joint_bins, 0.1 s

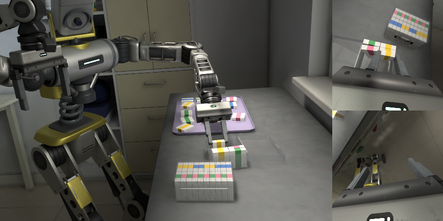R joints -6 113 33 114 -57 102 -144, 316 -342 308, 0 0 -100, 0 -100 0, 110. L joints 82 35 -96 87 -96 34 1, 578 45 79, 43 -56 -71, -80 -60 0, 38. Torso joints 366. Base. Camera 1012 -797 518, -56 76 -33, 82 57 -8

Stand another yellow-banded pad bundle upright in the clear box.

128 128 128 128 128 128 128 255 127 128 129 127 131 128 123 134 128 128 128 128
